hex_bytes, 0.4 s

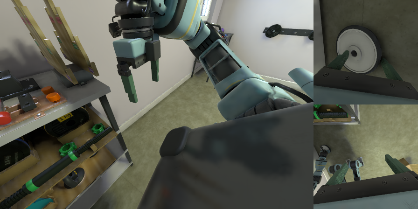R -32 159 260, 6 100 -3, 45 0 89, 110. L -270 871 -356, -24 93 -29, 59 38 71, 95. Base. Head -63 41. Camera 907, 0 66 75, 100 0 0

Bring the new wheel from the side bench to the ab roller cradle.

8008008008008008000008056B5894800800800220800800800800800
